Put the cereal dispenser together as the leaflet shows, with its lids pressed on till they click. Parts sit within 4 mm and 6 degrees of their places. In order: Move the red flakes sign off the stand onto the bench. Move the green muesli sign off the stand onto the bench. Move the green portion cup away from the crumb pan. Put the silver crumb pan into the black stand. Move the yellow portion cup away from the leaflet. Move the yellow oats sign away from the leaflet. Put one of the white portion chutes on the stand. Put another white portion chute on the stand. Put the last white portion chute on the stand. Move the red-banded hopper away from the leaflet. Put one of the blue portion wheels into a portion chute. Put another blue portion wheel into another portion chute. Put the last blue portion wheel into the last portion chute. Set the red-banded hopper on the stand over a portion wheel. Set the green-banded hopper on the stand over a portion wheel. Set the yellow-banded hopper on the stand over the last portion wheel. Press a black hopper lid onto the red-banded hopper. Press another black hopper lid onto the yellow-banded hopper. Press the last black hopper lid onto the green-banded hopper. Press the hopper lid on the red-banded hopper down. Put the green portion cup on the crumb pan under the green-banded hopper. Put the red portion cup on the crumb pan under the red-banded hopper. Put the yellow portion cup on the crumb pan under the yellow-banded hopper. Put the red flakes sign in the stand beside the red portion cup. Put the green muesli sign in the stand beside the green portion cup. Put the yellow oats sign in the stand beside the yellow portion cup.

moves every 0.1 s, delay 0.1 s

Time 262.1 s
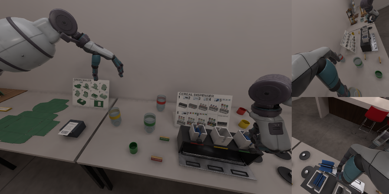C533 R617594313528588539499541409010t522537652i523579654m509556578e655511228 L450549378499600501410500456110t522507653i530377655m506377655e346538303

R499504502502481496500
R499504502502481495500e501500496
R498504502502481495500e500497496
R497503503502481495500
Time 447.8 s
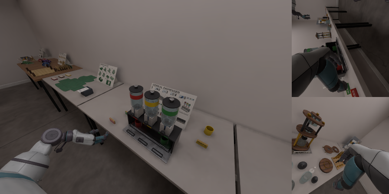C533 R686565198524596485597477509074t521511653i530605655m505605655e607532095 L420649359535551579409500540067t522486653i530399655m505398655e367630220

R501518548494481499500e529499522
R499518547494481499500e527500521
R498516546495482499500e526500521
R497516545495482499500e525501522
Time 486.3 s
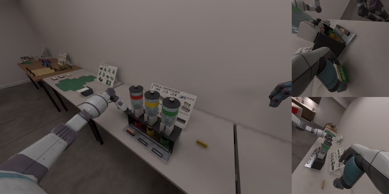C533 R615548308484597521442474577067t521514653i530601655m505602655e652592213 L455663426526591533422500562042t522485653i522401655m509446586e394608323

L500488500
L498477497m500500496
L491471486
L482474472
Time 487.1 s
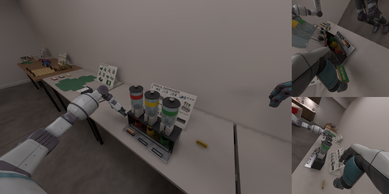C533 R615548308484597521442474577067t521514653i530601655m505602655e652592213 L446650411526591534421499562043t522485653i522401655m509445579e375605311

L483498451506504500500e441453463
L492498452509506500500e446438469
L502498452511508500500e455428477
L510498452512509500500e466427484
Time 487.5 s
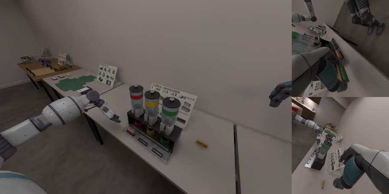C533 R615548308484597521442474577067t521514653i530601655m505602655e652592213 L438648389526587542425491566043t522485653i522401655m509445579e346579293

L518499452511509500500e477436490
L526498454509510500500e488452497
L532499454506510499500e495474499
L536497457503508498500e499495499
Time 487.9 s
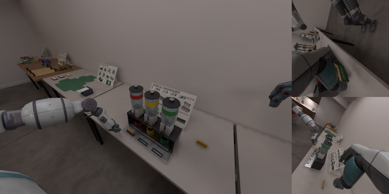C533 R615548308484597521442474577067t521514653i530601655m505602655e652592213 L445647372530581551433480572043t522485653i522401655m509445579e340560291

L538498459499505498500e502516498
L541498462497503498500e505530499
L543497465495501497500
L544499466494497497500
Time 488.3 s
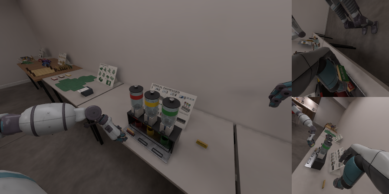C533 R615548308484597521442474577067t521514653i530601655m505602655e652592213 L462646355536579549438480576043t522485653i522401655m509445579e341564290

L546498468495494496500
L548498469496492495500
L549499471498491495500
L550499473500490495500
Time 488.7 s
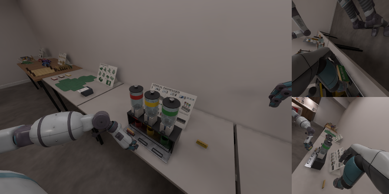C533 R615548308484597520442474577067t521514653i530601655m505602655e652592213 L484645339536581547431490571043t522485653i522401655m509445579e348587291

L552500476501490495500
L552503479501493497500
L550507484501495498500e545562499
L541514494e541549499
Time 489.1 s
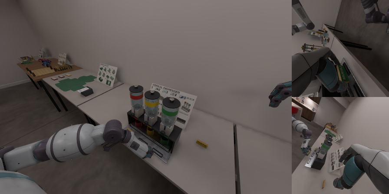C533 R615548308485597520442474577067t521514653i530601655m505602655e652592213 L506646330534578552422493562043t522485653i522401655m509445579e364612291

L530519503e532533500
L518518509e520518501
L509515508e511510501
L503508504
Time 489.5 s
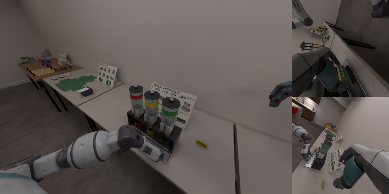C533 R615548308484597520442474577067t521514653i530601655m505602655e652592213 L517653331534578553421493561043t522485653i522401655m509445579e374622291

hold
hold
L500500500
hold
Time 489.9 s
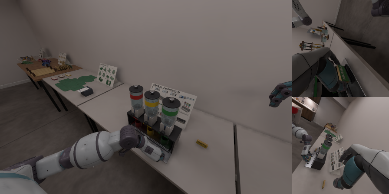C533 R615548308484597521442474577067t521514653i530601655m505602655e652592213 L517654332534578553421493561043t522485653i522401655m509445579e374623291

Lt502485499i500515499
hold
hold
L501503501500500499500
L501506502501499498500
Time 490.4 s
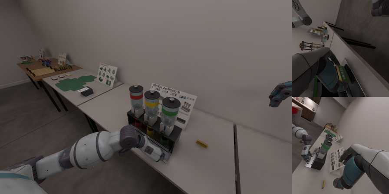C533 R615548308484597521442474577067t521514653i530601655m505602655e652592213 L518654332534578553421493561043t523485653i521401655m509445579e375623291

L501506502
L500504501
L500503500
L500503499
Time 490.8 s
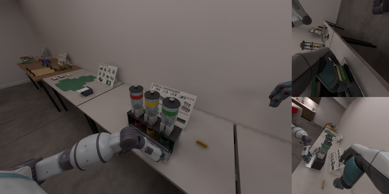C533 R615548308484597521442474577067t521514653i530601655m505602655e652592213 L518657332535577554420494560043t523485653i521401655m509445579e374623289

L500502499
L500501498t500484498i502515498
L500501497
L500501497
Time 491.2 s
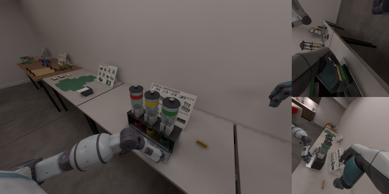C533 R615548308484597521442474577067t521514653i530601655m505602655e652592213 L518657332535577554420494560043t523485653i521401655m509445579e374623289

L500501498
L501501500
L501501501496500501500
L502501503492500503500
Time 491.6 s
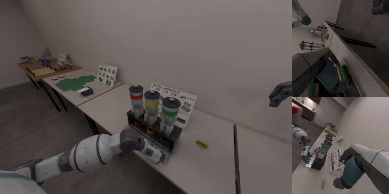C533 R615548308484597521442474577067t521514653i530601655m505602655e652592213 L518658331534578552420495560043t522486653i521401655m509445579e375624289

L502501505490500504500
L502501506489500504500
L502501506488500505500
L502500506489500505500
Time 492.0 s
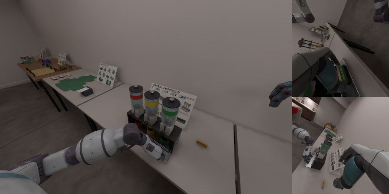C533 R615548308484597520442474577067t521514653i530601655m505602655e652592213 L518659333530586541421499561043t521486653i521401654m509445579e378623294

L501500503493500503500
L500500501t500484499
hold
hold
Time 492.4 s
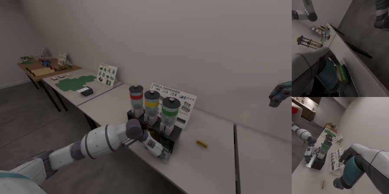C533 R615548308484597520442474577067t521514653i530601655m505602655e652592213 L519659333527590534421501561043t521486653i521401654m509445579e381623298

L500502500
L500504500500501500500
hold
L500501501
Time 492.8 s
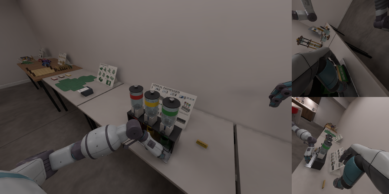C533 R615548308484597521442474577067t521514653i530601655m505602655e652592213 L519660333527590534421501562043t521486653i521401654m509445579e381623298

hold
hold
hold
hold
Lt500492500i501507500
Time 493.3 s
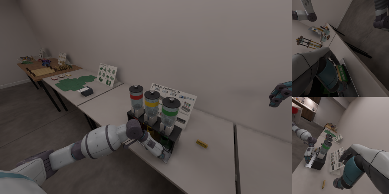C533 R615548308484597521442474577067t521514653i530601655m505602655e652592213 L519660334527590534421501562043t521486653i521401654m509445579e382623298

Lt500501500i500501500
Li500499500
hold
Lt500501500i500499500
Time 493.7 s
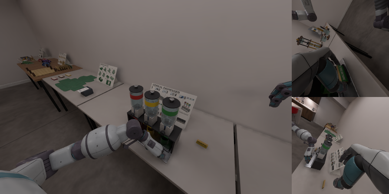C533 R615548308484597521442474577067t521514653i530601655m505602655e652592213 L519660334527590534421501562046t521488653i521399655m509445579e382623298

Li500499500
Lt500505500i500495500m500500501
Lt500507500i500491500m500501507
Lt500509500i500490500
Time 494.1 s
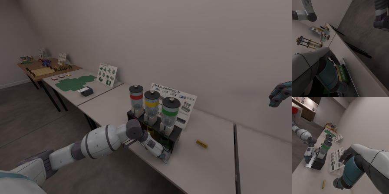C533 R615548308484597521442474577067t521514653i530601655m505602655e652592213 L519660334527590534421501562050t521490653i521396655m509445579e382623298

Lt500505500m500500507
Lm500500507
Lm500500507
hold
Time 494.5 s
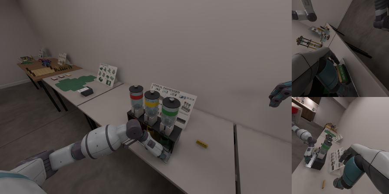C533 R615548308484597521442474577067t521514653i530601655m505602655e652592213 L519660334527590534421501562060t521497653i521388655m509446590e382623298

hold
Rt500499500i499502500m500499500
Rt500494501i498509501m501486494
Rt500484501i495514501m501464475
Rt500478499i493522499m502457454
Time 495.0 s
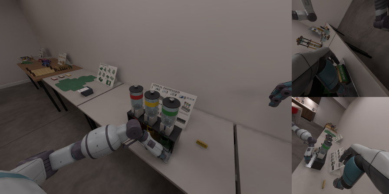C533 R615548308484597521442474577069t521510654i529607655m506593651e652592213 L519660334527590534421501562060t521497653i521388655m509446592e382623298

Rt501481498i494519497m502469452
Rt500487497
Rm501497487
Rt500497499m501499493
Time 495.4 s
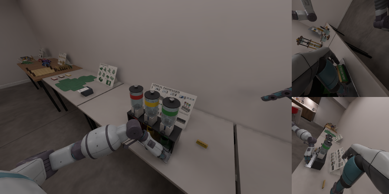C533 R615548308484597521442474577081t522489653i522626654m508554601e652592213 L519660334527590534421501562060t521497653i521388655m509446592e382623298

Rm500500494
hold
hold
R495508506500500496500t500510502i500496501 L499488499
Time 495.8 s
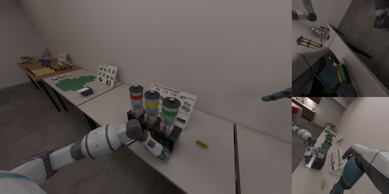C533 R615548308484597521442474577083t522486652i522626654m508554593e652592213 L519660334527590534421501562060t521497653i521388655m509446592e382623298

R489516512500500491500t500513502i500493501 L497476497
R484523516500500486500t500515501i500491500 L489468488
R481527519500501483500t500506500i500494499 L479465482e478483498
R480528519500500482500t500504500 L473459491e474475500
